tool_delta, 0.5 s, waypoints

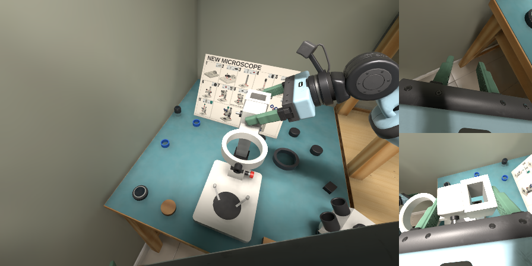R 136 288 353, -76 58 29, 37 1 93, 90. L -268 640 66, -32 71 62, 85 -8 52, 46. Base. Head -8 47. Camera 647, 0 73 68, 100 0 0

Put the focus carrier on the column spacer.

R412499564499501501488 L500500500 E499500
